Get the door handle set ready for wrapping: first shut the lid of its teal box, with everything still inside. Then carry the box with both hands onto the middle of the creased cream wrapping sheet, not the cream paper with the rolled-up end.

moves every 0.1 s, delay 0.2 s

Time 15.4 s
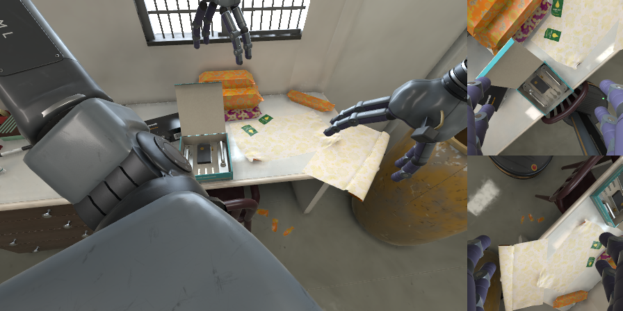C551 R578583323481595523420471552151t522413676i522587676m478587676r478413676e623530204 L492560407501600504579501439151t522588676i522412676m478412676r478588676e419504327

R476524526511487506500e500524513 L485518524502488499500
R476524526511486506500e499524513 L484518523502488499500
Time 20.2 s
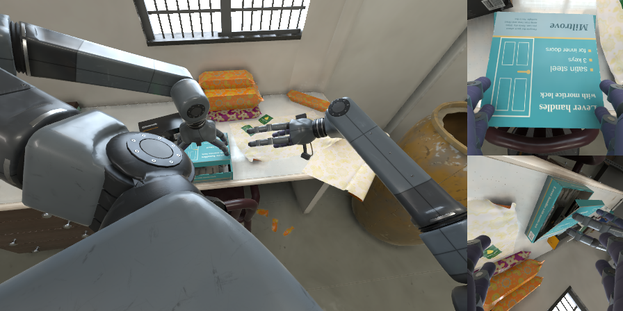C551 R532625371424556532436442450151t522413676i522587676m478587676r478413676e598582243 L474636365497597524599500512151t522588676i522412676m478412676r478588676e398515303

L500518496
L500512498
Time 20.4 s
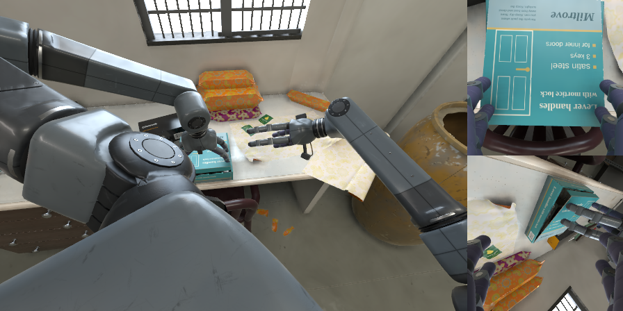C551 R532625371424556532436442450151t522413676i522587676m478587676r478413676e598582243 L474642363497597524599500512151t522588676i522412676m478412676r478588676e399515308

L500511499
L500511499
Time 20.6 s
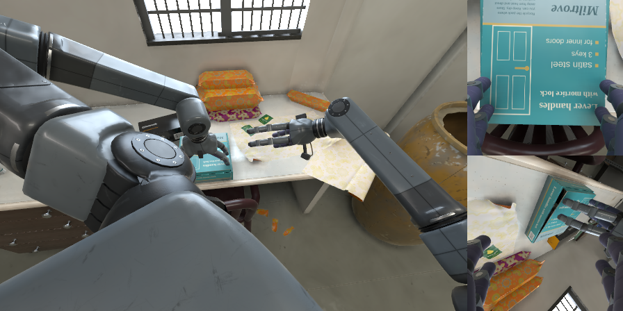C551 R532625371424556532436442450151t522413676i522587676m478587676r478413676e597582243 L474646363497597524599500512151t522588676i522412676m478412676r478588676e400515311

L500508499
hold
